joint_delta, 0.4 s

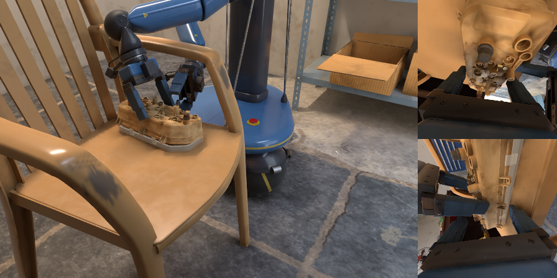R joints -52 2 65 -97 -29 18, 479 118 490, 89 35 -29, -27 -10 -96, 94. L joints -27 27 56 -28 -94 119, 542 99 500, 6 51 -86, -100 0 -7, 91. Torso joints 409. Camera 1138 681 905, -70 -49 -52, -57 82 0

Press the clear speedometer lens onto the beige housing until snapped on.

R506508491499506501500 L504496479502531506490 T498
